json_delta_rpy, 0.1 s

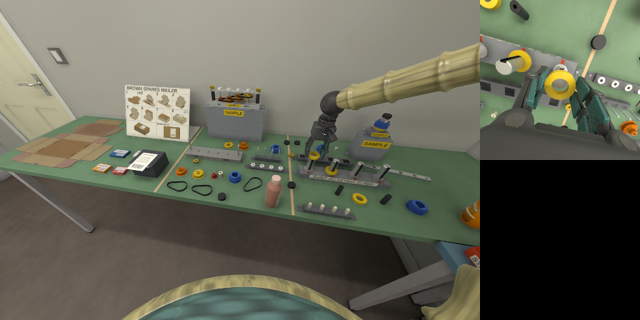R 698 -376 1002, 1 0 -100, 26 97 0, 51. Base. Camera 135 -5 1455, 76 -4 -65, -5 -100 0

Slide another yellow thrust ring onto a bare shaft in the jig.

{"arm": {"position": {"x": 0.0, "y": 0.1, "z": -1.9}, "grip": 0.41}}
